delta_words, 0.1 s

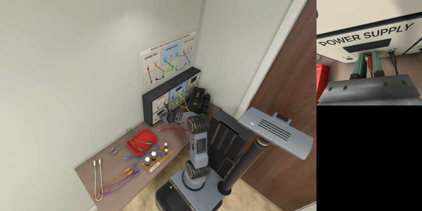R 41 962 896, -58 53 62, 73 0 69, 17. Base. Camera 1039, 1 68 73, 100 -1 0

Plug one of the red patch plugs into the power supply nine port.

R right 1 down 1 near 2 tipaway 0 open 8 B500500500
